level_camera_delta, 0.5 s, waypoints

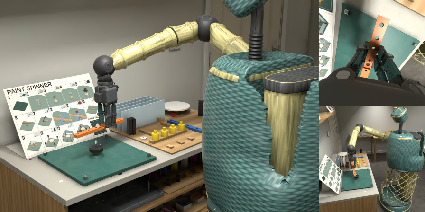R -216 596 1735, 1 100 0, 74 -1 -67, 24. Base. Camera 731, 0 29 96, 100 1 0

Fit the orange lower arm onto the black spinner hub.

R470513475500511501490 B500500500
